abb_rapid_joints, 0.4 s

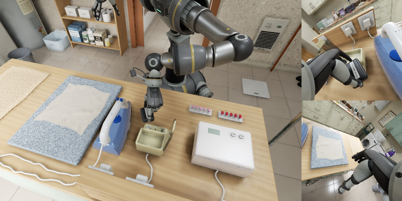R joints 137 17 -84 110 -95 96 -87, 509 58 345, 0 0 -100, 100 0 0, 81, tips 13 -10 103, 18 89 104, 3 90 105, -11 90 102, -24 88 86. L joints -31 94 39 118 49 -82 114, 531 473 112, 19 -7 -98, -29 -96 1, 45, tips 13 0 105, 13 -77 106, 5 -38 52, -8 -36 47, -18 -35 43. Torso joints 208. Camera 725 859 670, -32 -58 -75, -88 48 0
T_ROB_R: MoveAbsJ [137.1,16.6,-84.3,110.1,-94.9,95.8,-87.1], vmax, fine, tool0;
T_ROB_R: g_MoveTo 80.6;
T_ROB_R: Set_thumb [12.5,-10.3,103.3];
T_ROB_R: Set_index [17.8,89.0,104.3];
T_ROB_R: Set_middle [3.3,89.6,105.3];
T_ROB_R: Set_ring [-10.6,89.9,102.2];
T_ROB_R: Set_little [-23.7,87.8,85.8];
T_ROB_L: MoveAbsJ [-30.7,93.7,38.5,118.2,49.2,-82.0,114.1], vmax, fine, tool0;
T_ROB_L: g_MoveTo 44.7;
T_ROB_L: Set_thumb [12.9,-0.4,104.8];
T_ROB_L: Set_index [12.8,-77.4,105.6];
T_ROB_L: Set_middle [5.1,-37.9,52.4];
T_ROB_L: Set_ring [-8.3,-35.5,47.1];
T_ROB_L: Set_little [-18.4,-34.6,42.8];
Set_torso [208.1];

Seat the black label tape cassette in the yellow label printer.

T_ROB_R: MoveAbsJ [137.1,16.6,-84.2,110.1,-94.9,95.8,-87.1], vmax, fine, tool0;
T_ROB_L: MoveAbsJ [-40.1,108.8,42.0,100.8,64.5,-92.7,143.0], vmax, fine, tool0;
T_ROB_L: g_MoveTo 29.2;
T_ROB_L: Set_thumb [14.6,-18.4,104.7];
T_ROB_L: Set_index [13.1,-59.4,105.6];
T_ROB_L: Set_middle [5.1,-37.9,52.3];
T_ROB_L: Set_ring [-9.1,-36.3,46.3];
T_ROB_L: Set_little [-18.1,-34.6,42.7];
